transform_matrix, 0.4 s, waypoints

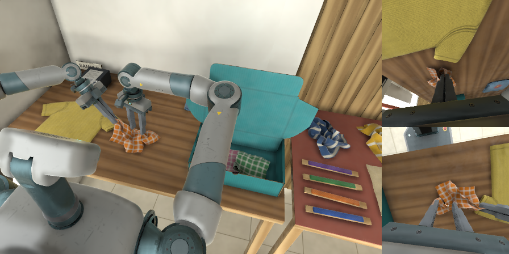R 553 79 85, 0 2 -100, 32 95 2, 43. L 589 205 68, -5 -59 -81, 99 -12 2, 2. Base. Camera -126 -287 840, 70 15 -70, 24 -97 3
right matrix: -0.947 0.320 -0.001 0.553 0.320 0.947 0.020 0.079 0.007 0.019 -1.000 0.085; gripper: 0.043
left matrix: 0.109 0.993 -0.053 0.589 0.800 -0.119 -0.589 0.205 -0.591 0.022 -0.807 0.068; gripper: 0.002
base: 0.000 0.000 0.000

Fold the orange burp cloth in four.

right matrix: -0.851 0.525 -0.003 0.559 0.525 0.850 0.048 0.049 0.028 0.040 -0.999 0.090; gripper: 0.046
left matrix: 0.108 0.993 -0.052 0.589 0.800 -0.118 -0.588 0.206 -0.590 0.022 -0.807 0.068; gripper: 0.000
